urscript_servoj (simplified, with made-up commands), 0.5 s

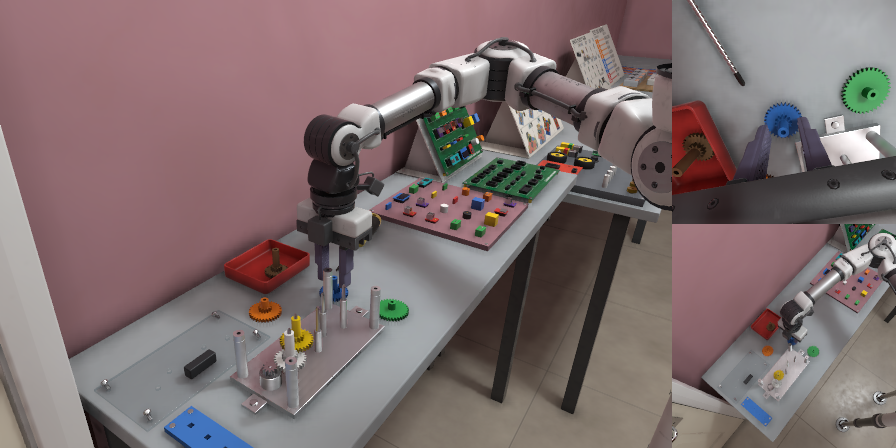R joints 16 99 -98 114 -84 80 -12, 584 288 836, -1 -1 -100, -95 -32 1, 32. Torso joints 590. Base. Camera 12 692 1275, 73 -52 -44, -58 -82 1
servoj([0.2832, 1.7272, -1.7027, 1.9904, -1.4735, 1.3958, -0.2143])
rq_move(181)
set_torso([0.590])
set_base([0.000, 0.000, 0.0000])

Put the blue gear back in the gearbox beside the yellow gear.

servoj([0.2810, 1.7165, -1.7192, 1.9901, -1.4893, 1.3844, -0.2118])
rq_move(255)
